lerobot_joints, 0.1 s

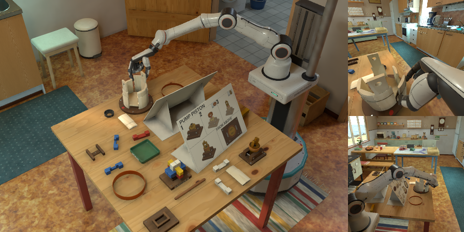R joints 50 59 60 48 42 -45, 727 -512 111, 40 41 -82, 71 -70 -1, 32, tips 22 30 176, 22 103 178, 9 64 89, -14 61 80, -31 60 72. Torso joints 535. Base. Camera 1685 1046 1464, -46 -58 -68, -78 62 0
{"j1.pos": 49.5, "j2.pos": 59.0, "j3.pos": 59.5, "j4.pos": 47.6, "j5.pos": 42.3, "j6.pos": -44.8, "grip.pos": 23, "thumb_x.pos": 22.4, "thumb_y.pos": 30.5, "thumb_z.pos": 176.4, "index_x.pos": 22.1, "index_y.pos": 103.3, "index_z.pos": 177.6, "middle_x.pos": 8.9, "middle_y.pos": 63.7, "middle_z.pos": 88.8, "ring_x.pos": -14.2, "ring_y.pos": 60.9, "ring_z.pos": 79.6, "little_x.pos": -31.4, "little_y.pos": 59.7, "little_z.pos": 72.1, "t1.pos": 535.2, "forward.pos": 0.0, "left.pos": 0.0, "turn_left.pos": 0.0}

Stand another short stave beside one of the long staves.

{"j1.pos": 49.4, "j2.pos": 59.3, "j3.pos": 59.3, "j4.pos": 48.1, "j5.pos": 42.4, "j6.pos": -45.4, "grip.pos": 12, "thumb_x.pos": 23.4, "thumb_y.pos": 61.5, "thumb_z.pos": 168.4, "index_x.pos": 25.6, "index_y.pos": 72.9, "index_z.pos": 169.6, "middle_x.pos": 8.9, "middle_y.pos": 63.7, "middle_z.pos": 88.7, "ring_x.pos": -14.4, "ring_y.pos": 61.3, "ring_z.pos": 79.3, "little_x.pos": -30.9, "little_y.pos": 59.7, "little_z.pos": 72.3, "t1.pos": 535.1, "forward.pos": 0.0, "left.pos": 0.2, "turn_left.pos": 0.0}
